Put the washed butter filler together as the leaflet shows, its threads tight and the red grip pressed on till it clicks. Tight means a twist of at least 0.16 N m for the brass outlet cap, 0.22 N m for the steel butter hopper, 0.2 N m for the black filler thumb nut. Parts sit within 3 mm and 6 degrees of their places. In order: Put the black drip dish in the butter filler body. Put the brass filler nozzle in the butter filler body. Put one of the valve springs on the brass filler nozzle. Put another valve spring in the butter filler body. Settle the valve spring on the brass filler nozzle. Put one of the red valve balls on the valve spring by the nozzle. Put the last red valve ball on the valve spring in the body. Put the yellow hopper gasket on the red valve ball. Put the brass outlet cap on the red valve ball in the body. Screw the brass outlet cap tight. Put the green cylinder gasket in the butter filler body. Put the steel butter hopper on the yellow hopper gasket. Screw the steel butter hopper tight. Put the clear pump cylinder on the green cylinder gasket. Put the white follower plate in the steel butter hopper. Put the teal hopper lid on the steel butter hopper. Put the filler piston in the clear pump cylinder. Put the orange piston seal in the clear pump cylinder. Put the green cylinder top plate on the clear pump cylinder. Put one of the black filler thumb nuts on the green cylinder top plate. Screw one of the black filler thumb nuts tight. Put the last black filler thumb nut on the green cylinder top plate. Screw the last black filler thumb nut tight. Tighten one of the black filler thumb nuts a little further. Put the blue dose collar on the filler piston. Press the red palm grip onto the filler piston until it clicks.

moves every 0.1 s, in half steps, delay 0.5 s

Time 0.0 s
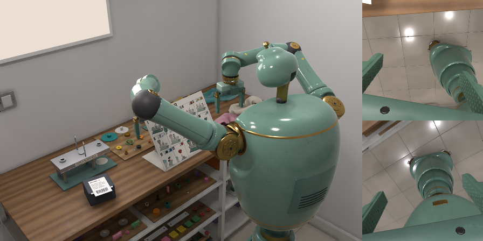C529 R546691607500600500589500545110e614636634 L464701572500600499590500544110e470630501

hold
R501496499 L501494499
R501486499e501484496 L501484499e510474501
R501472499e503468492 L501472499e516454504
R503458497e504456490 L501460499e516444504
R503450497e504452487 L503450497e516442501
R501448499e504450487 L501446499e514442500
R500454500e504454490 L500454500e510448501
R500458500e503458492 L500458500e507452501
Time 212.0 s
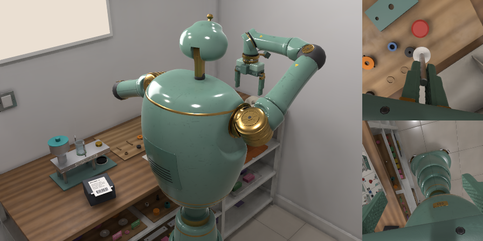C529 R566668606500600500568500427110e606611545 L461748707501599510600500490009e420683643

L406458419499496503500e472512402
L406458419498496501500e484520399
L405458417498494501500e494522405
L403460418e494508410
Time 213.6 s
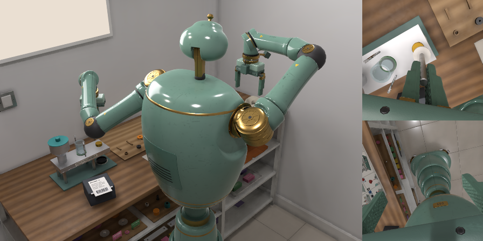C529 R566667606500600500568500427110e606611545 L385718641499599510600501502009e406690573

L491514491e505506497
L498510496e503502496
L499502498
hold
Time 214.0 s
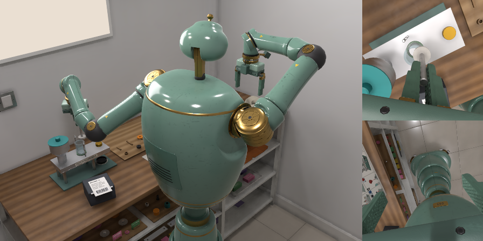C529 R565668606500600500568500427110e606611545 L369718626499600510600500504009e408690567

hold
L500500500
L501504497
L501508497
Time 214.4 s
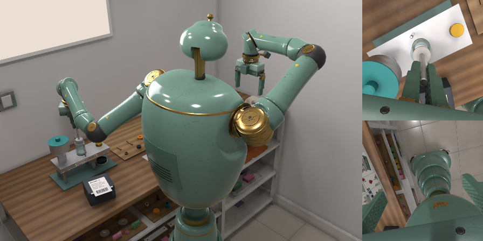C529 R566668606500600500568500427110e606611545 L367720625499600509600501505009e409691566

L499510498503500501500
L500510500
L500510500500500500500
L500510500
L500510500
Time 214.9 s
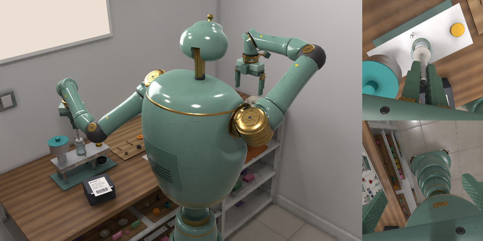C529 R566668606500600500568500427110e606611545 L368721625499600509600501504009e410692566

L500510500
L500510500
L502510499
L502510499
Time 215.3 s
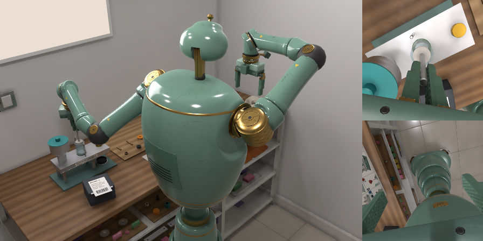C529 R566668606500600500568500427110e606611545 L367723625498599510600501504009e411694567

L500510500
L499512498
L499512498
L500510500e508514507
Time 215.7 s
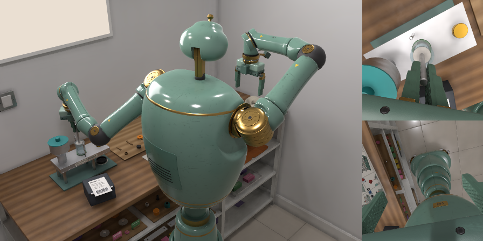C529 R566668606500600500568500427110e606611545 L367725625498599510600501505009e412696567

L500510500
L500510500
L500510500
L500510500
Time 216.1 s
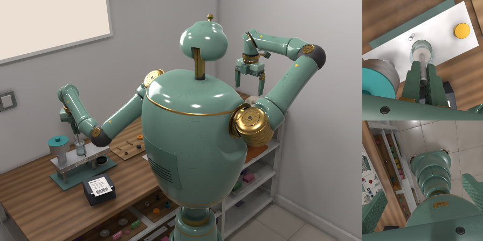C529 R566668606500600500568500427110e606611545 L367728625499599510600501504009e413698568

L502510499
L502510499
L499510498
L499510498
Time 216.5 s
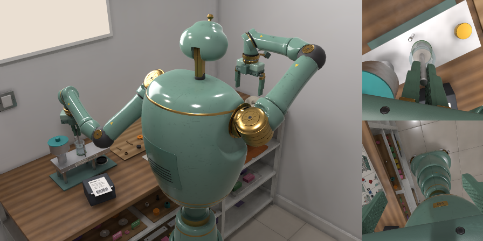C529 R566668606500600500568500427110e606611545 L367730625498600510600501504009e414700569

L500510500
L500512500
L500510500
L500506500
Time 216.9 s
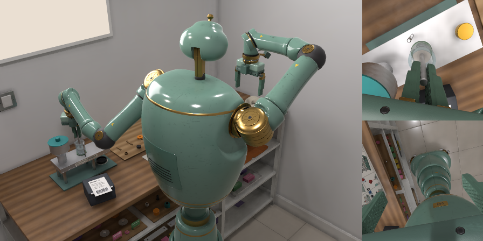C529 R566668606500600500568500427110e606611545 L367733625498600510600501504009e415702570

hold
hold
L500500500500500500539
hold
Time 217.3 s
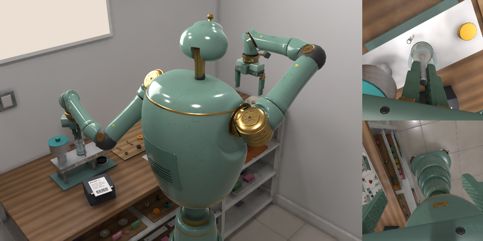C529 R566668606500600500568500427110e606611545 L367735625498600510600501504009e416703570

hold
hold
hold
L502484499e496496497
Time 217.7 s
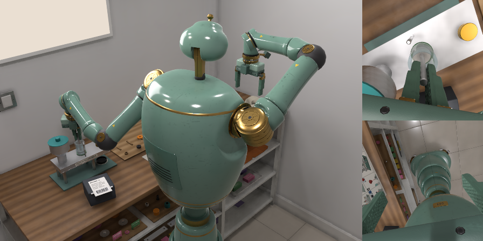C529 R566668606500600500568500427110e606611545 L367736625498600510600501504029e417703571

L502464499
L500446500
L501434502
L511442512497500499500e469450489
L525462525
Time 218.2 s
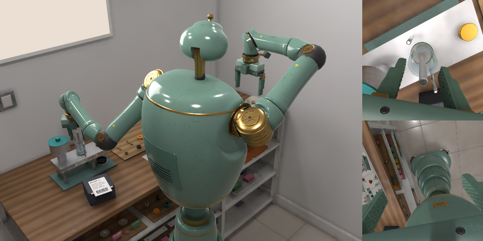C529 R566668606500600500568500427110e606611545 L367735625498600510600501504048e416703571

L536494542495500498500
L545522550493500499500
L548552556493500499500e508532539
L550578555493500499500e522556549
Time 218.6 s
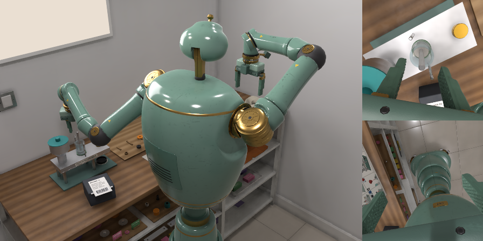C529 R565667606500600500568500427110e606611545 L368723626498600509600501505048e410693567

L545586550493500499500e528558548
L537580539493500499500e530552543
L527562529
L518542520
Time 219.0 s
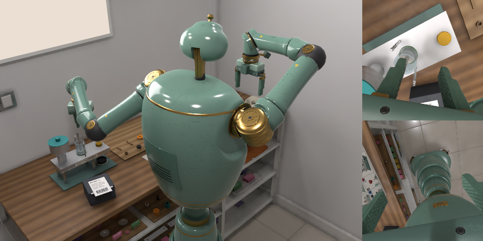C529 R566667606500600500568500427110e606611545 L377727636499600504600501505048e409694572

L509522509500500500500
L504508503
hold
hold
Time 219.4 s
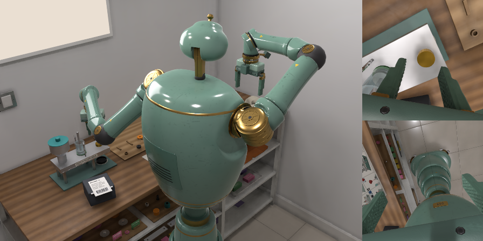C529 R566668606500600500568500427110e606611545 L385743645499600500600501505048e415705581

hold
R500492500e497492499 L500492500e479468486
R499478498e496478497 L500478500e450416470
R499462498e495464496 L499462498e435376469
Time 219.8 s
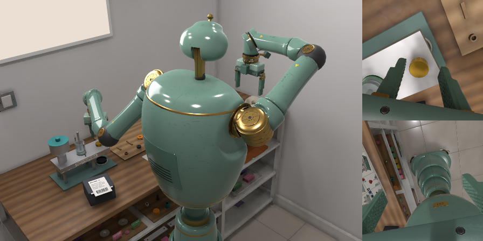C529 R566667606500600500568500427110e606611545 L386746646499600499600501505048e416707582

R499450498e494456497 L499450498e438360477
R499448498e494454497 L502448499e450370488
R500452500e494454497 L502450499e464388497
R501458502e496458497 L500456500e478418498
R500462500e497460499 L500458500e491444500
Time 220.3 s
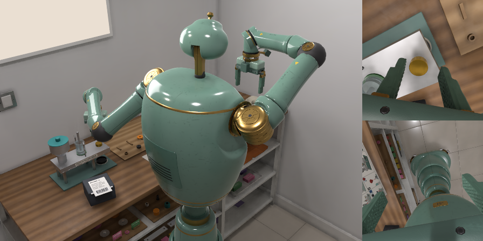C529 R565663606500600500568500427110e605607545 L386742646499600499600501505048e408692578

R502470499e500464500 L499468498e498464501
R502484499e503478501 L499484498e501482502
hold
hold
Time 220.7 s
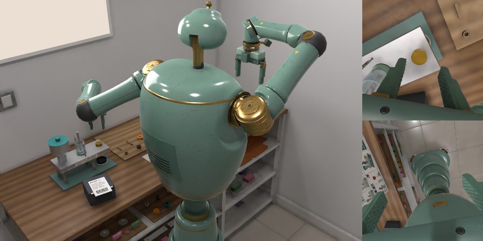C529 R565653606500600500568500427110e604597544 L386732646499600500600501504048e400668576

hold
hold
L514498513498496501500e502512512
L528500530498492501500e508530527
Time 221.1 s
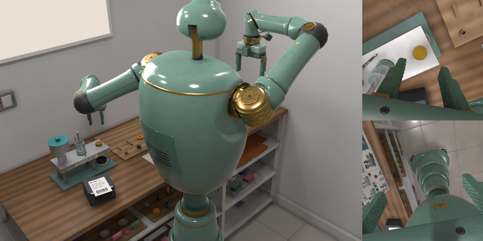C529 R565649606500600500568500427110e604592544 L386728646499600500600501505048e399663576

L545510550500488500500e519554544
L556522565500484500500e533574557
L566540576500480500500e546584573
R500500500 L571556580500478500500e547570579
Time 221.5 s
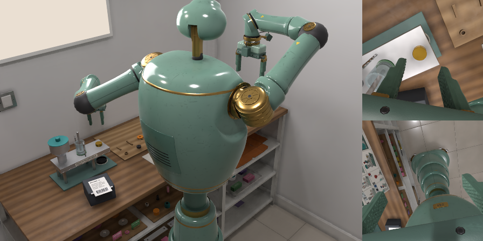C529 R565649606500600500568500427110e604593544 L387728647499600499600501506048e400664577

L572568579501476502500e545552578
L569576577501476502500e545542576
L568582575500476500500e552540574
L566584571500476500500
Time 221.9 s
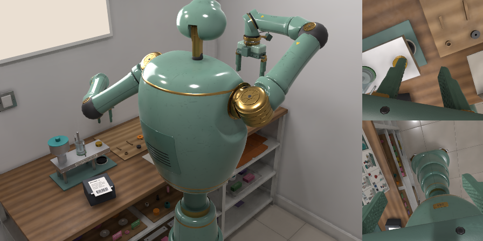C529 R566649606500600500568500427110e604593544 L398733660499600499599501517048e406678589

L563584570501476502500
L562580569503478501500
L556570561503480501500
L545558549503484501500
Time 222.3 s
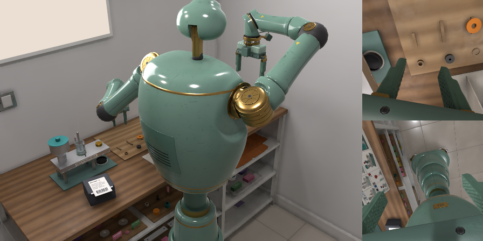C529 R566649606500600500568500427110e604593544 L413749677499600498594501534048e416688606

L532542535503490501500
L521530523
L510516510
hold
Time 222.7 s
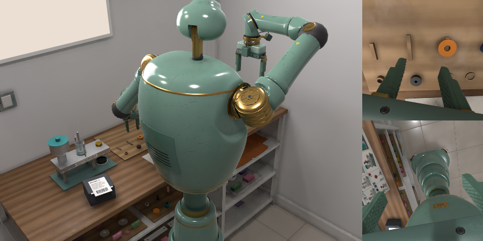C529 R566649606500600500568500427110e604593544 L426766691499600498587502549048e430693623

hold
hold
hold
hold
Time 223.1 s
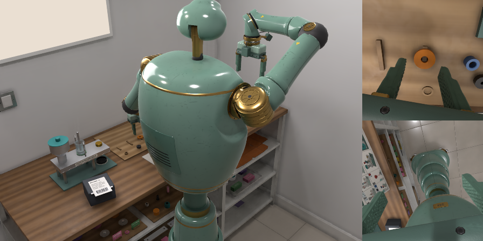C529 R566649606500600500568500427110e604593544 L431773697498600498585502553048e437693631

L499500498
hold
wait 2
L500512500500498500500
L499524503
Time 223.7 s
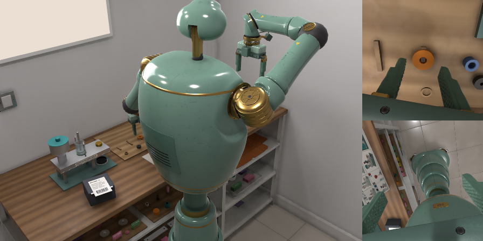C529 R566649606500600500568500427110e604593544 L431774697498600499585502553048e437693630

L499530503502498499500
L499526503
L500520500
L500512500500500500500
hold
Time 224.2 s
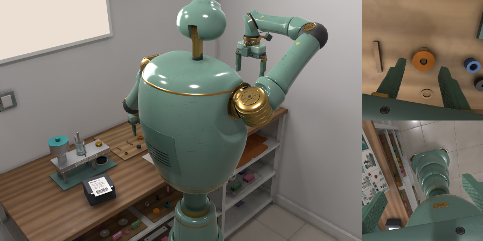C529 R566649606500600500568500427110e604593544 L431775697498600499585502553048e437693631

hold
hold
L499500498500500500478
hold
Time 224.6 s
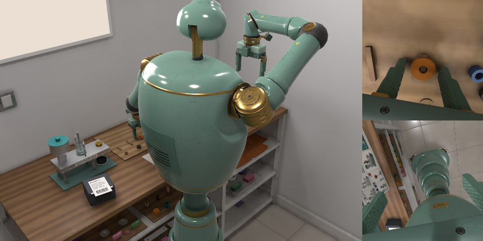C529 R566649606500600500568500427110e604593544 L430781697499600499584501554048e441692634

hold
hold
L497490495
L492476489
L478460476500498500500
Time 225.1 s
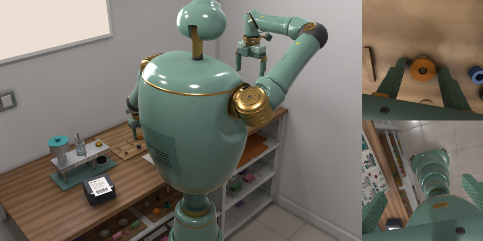C529 R566649606500600500568500427110e604593544 L430781697499600499584501554034e441692635

L465446460500496500500
L451436443499496498500
L440428430499494498500
L432424425
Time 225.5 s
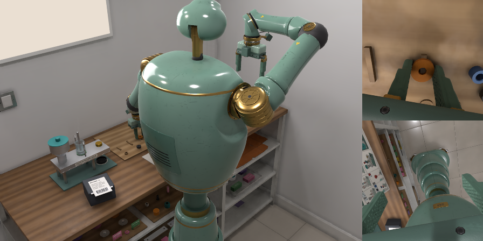C529 R566649606500600500568500427110e604593544 L430780697499600499584501554031e440693634

L430422422498494501500
L430422422497494499500e450474420
L430422422497494499500e456470424
L430424422497494499500e458464427
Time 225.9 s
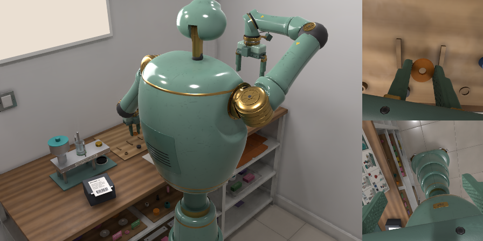C529 R566649606500600500568500427110e604593544 L422768687499600500583501556031e425693616

L430424422498494501500e461458428
L429424420500494500500e465456428
L428426418499494498500e479464432
L426434417499494498500e492478439
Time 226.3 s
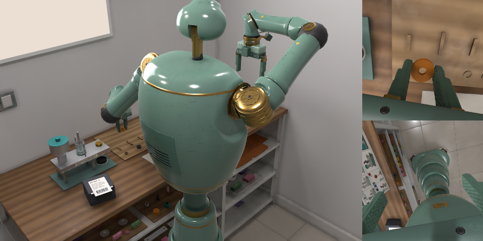C529 R566649606500600500568500427110e604593544 L407751671499600500580501559031e414688598

L422442415497494499500e505494447
L423458412e508498452
L425476416498496501500e508494457
L432488425498494501500e505490463
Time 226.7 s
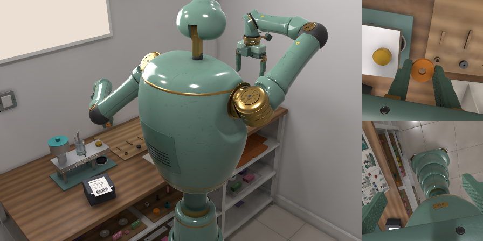C529 R566649606500600500568500427110e604593544 L393734654499600500578501563031e407680582

L446492438e504492473
L466500459500498500500
L483510482
L495514496
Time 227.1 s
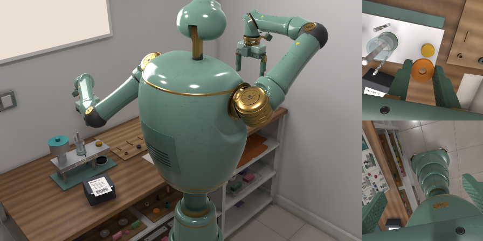C529 R566649606500600500568500427110e604593544 L377723637499600499576501565031e409678572

hold
hold
hold
L501502497
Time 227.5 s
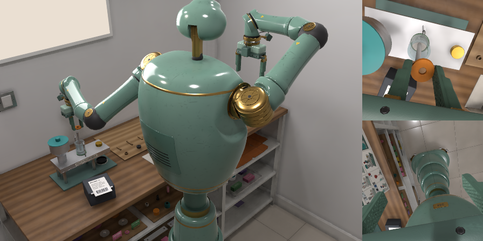C529 R565649606500600500568500427110e604593544 L368722626499600499574501567031e409677568

L503504496
L502506499
L502508499
L500510500
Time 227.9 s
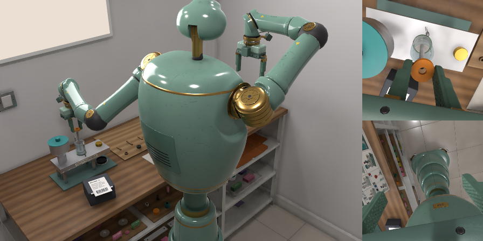C529 R566649606500600500568500427110e604593544 L367724625499600499574501567031e410678568

L499510498
L500510500
L500510500
L500510500
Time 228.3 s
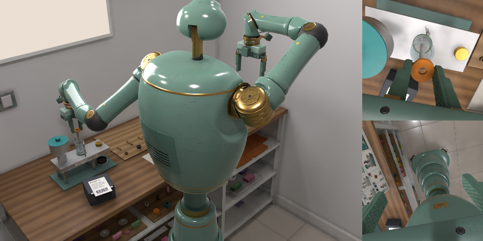C529 R566649606500600500568500427110e604593544 L367725625499600499574501567031e411679568

L500498500
hold
hold
L502500499
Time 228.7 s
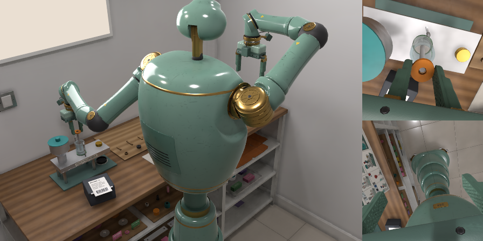C529 R566649606500600500568500427110e604593544 L367727625499600499574501567031e411680569

L502500499500500500504
hold
L500498500
L500488500
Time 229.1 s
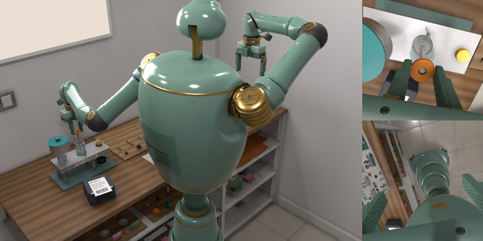C529 R565649606500600500568500427110e604593544 L367727625499600499574501567033e411680568

L500482500
L499486498
hold
hold
hold
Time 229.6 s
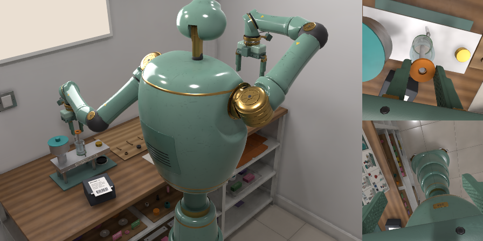C529 R566649606500600500568500427110e604593544 L367727625499600499574501567033e411680568

L500502500
L500506500
L500508500
L500510500
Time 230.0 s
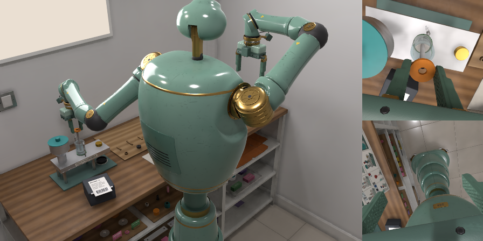C529 R566649606500600500568500427110e604593544 L367725625499600499574501567034e410678568

L500510500500498500500
L500510500
L500510500
L500510500
L502510499
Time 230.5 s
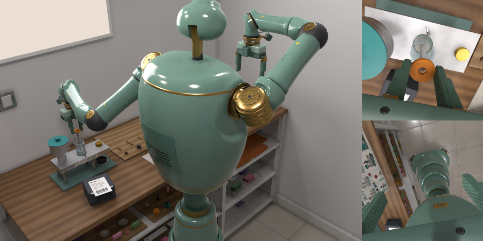C529 R566649606500600500568500427110e604593544 L367726625499600499574501567034e411679568

L501510497
L499510498
L500510500
L500510500
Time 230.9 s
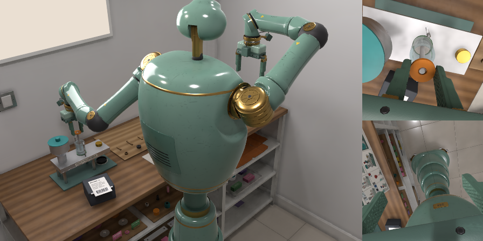C529 R566649606500600500568500427110e604593544 L367728625499600499573501568034e411680569

L500510500
L500510500
L500510500e507512505
L500510500
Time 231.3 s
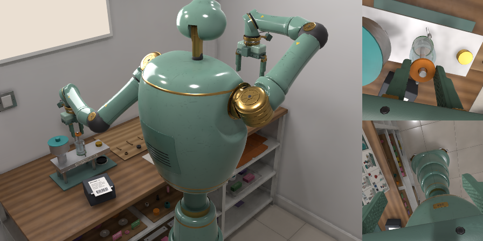C529 R566649606500600500568500427110e604593544 L367731625499600499573501568034e412681569

L500510500
L500510500
L500510500
L500510500
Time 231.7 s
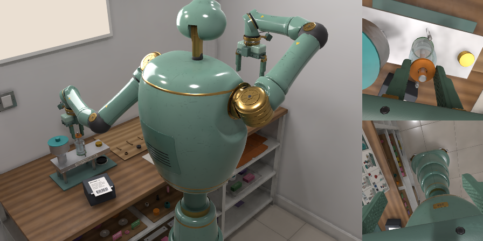C529 R566649606500600500568500427110e604593544 L367733625499600499573501568034e413683570

L500510500
L500510500
L502510499
L501510497
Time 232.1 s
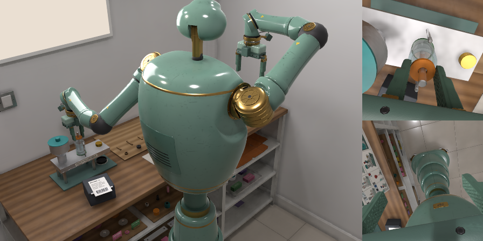C529 R566649606500600500568500427110e604593544 L367735625499600499573501568034e414684570

L499510498
L500508500
L500506500
hold
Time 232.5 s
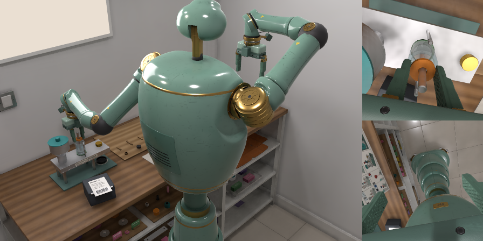C529 R566649606500600500568500427110e604593544 L367738625499600499573501568034e415685571

hold
L500500500500500500530
hold
hold
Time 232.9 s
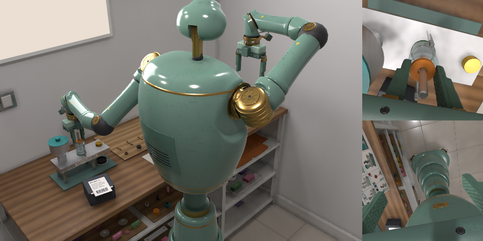C529 R566649606500600500568500427110e604593544 L367740625499600499574501568034e415686571

hold
hold
L497492504
L492482511
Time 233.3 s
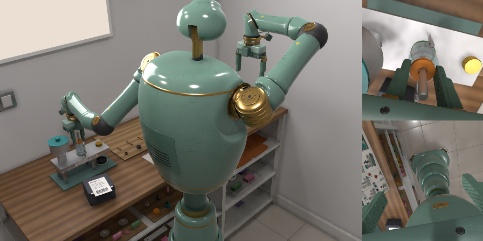C529 R566649606500600500568500427110e604593544 L367740625499600499574501568054e415686571

L481482524
L470492541
L463500558
L464506572e479488584
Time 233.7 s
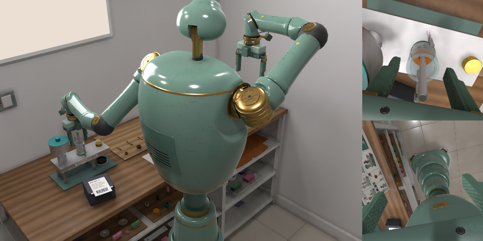C529 R566649606500600500568500427110e604593544 L367740625499600499574501568064e415686572

L478506582e488490586
L501504590
L527502592
L550502593
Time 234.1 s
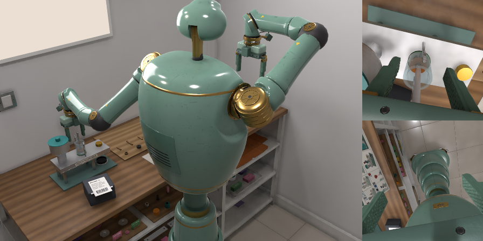C529 R566649606500600500568500427110e604593544 L362738631499600499573501568064e412684577

L569504590
L580506584
L585508577
L587508573e529520541
